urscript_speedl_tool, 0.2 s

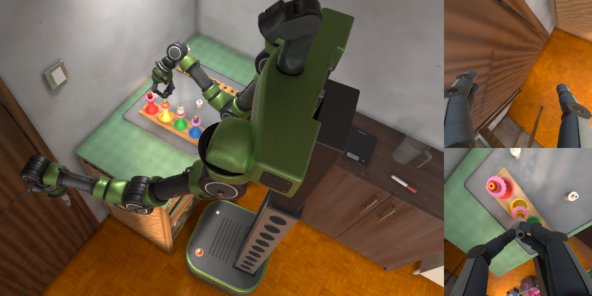R -163 1112 992, -1 100 0, 90 1 44, 4, tips 0 -11 145, 12 11 147, -12 11 147. L -551 1180 498, -47 88 9, 86 48 -17, 126, tips 0 75 145, 12 -74 147, -12 -74 147. Base. Camera 1325, 8 84 54, 100 -9 0

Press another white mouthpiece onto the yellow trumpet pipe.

speedl(in_tool([0.018, 0.009, 0.035, 0.00, 0.00, 0.00]), a=5) # right
rq_move(255) # right
set_thumb([0.000, 0.000, 0.000]) # right
set_index([0.000, 0.000, 0.000]) # right
set_middle([0.000, 0.000, 0.000]) # right
speedl(in_tool([0.000, 0.000, 0.000, 0.00, 0.00, 0.00]), a=5) # left
rq_move(0) # left
set_thumb([0.000, 0.000, 0.000]) # left
set_index([0.000, 0.000, 0.000]) # left
set_middle([0.000, 0.000, 0.000]) # left
set_base([0.000, 0.000, 0.00])
